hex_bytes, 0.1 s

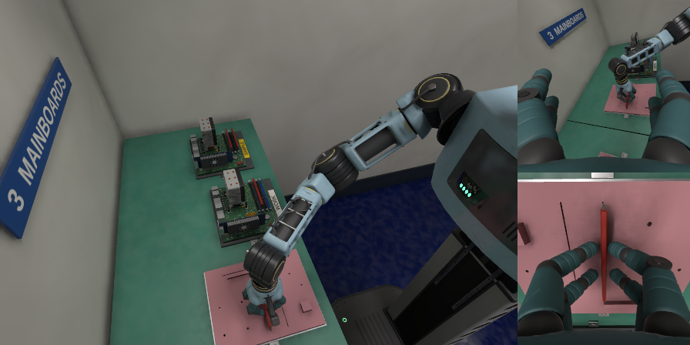R 7 785 290, 0 100 0, -96 0 -27, 10, tips 19 -14 131, 19 13 131, -19 15 131, -19 -15 130. L 185 395 31, -61 18 77, 77 36 53, 112, tips 19 66 131, 19 -66 131, -19 -66 131, -19 66 131. Base. Camera 813, -1 72 70, 100 1 0

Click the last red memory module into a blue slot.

800800800800800800FB580080F8008007EE8008007F280080081B800800800800800800800000800800800800800800800800800800800800800800800
